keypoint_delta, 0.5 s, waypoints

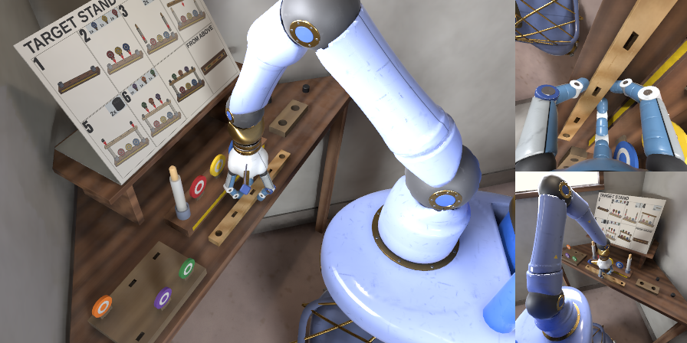R -29 805 644, 1 100 0, -84 1 54, 31, tips 0 -29 147, 19 12 145, -16 11 146. Base. Camera 1620, -1 75 66, 100 1 0

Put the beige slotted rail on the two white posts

R499465500483500511518500489t500511496i495494497m506491496 B500500500
